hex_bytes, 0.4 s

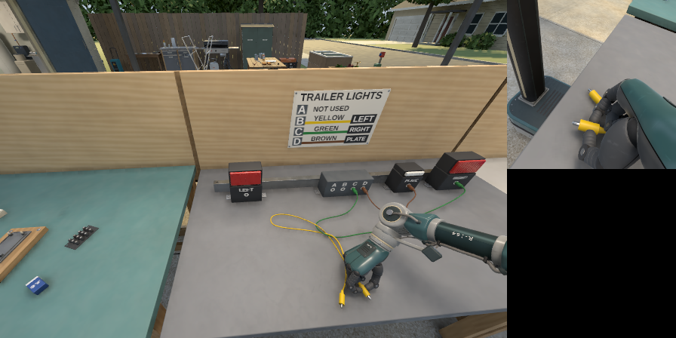R 294 578 207, 5 91 -40, -98 -2 -18, 2, tips 18 34 106, 18 57 108, 7 45 63, -10 42 57, -22 41 52. Base. Camera 592, 0 60 80, 100 0 0

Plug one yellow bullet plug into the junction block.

79077167B94480D48FFFF800800800800800800800800800800800800800800800800800800
